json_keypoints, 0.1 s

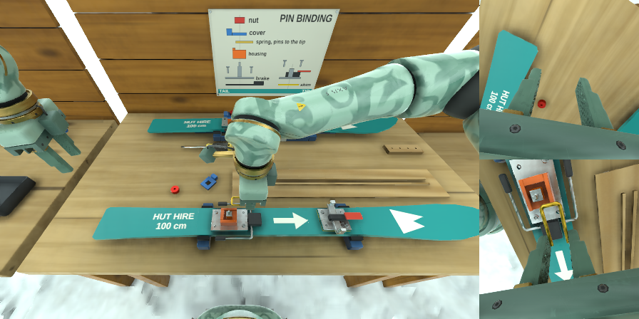R 362 -24 130, 0 -1 -100, 100 0 0, 23. L 427 391 196, -1 1 -100, 97 25 0, 44. Base. Head 0 49. Camera 154 0 506, 66 0 -75, 0 -100 0
{"right": {"points": [362.0, -22.9, 249.8, 340.4, -23.7, 129.8, 383.6, -23.7, 129.8]}, "left": {"points": [428.1, 390.3, 315.7, 458.2, 399.1, 195.6, 396.6, 383.4, 195.9]}, "base": [0.0, 0.0, 0.000], "head": [0.001, 0.850]}

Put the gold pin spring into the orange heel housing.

{"right": {"points": [348.3, -5.3, 243.8, 329.6, -6.0, 123.8, 366.9, -5.8, 123.8]}, "left": {"points": [428.3, 390.1, 315.8, 458.3, 398.8, 195.7, 396.7, 383.1, 196.0]}, "base": [0.0, -0.1, 0.000]}
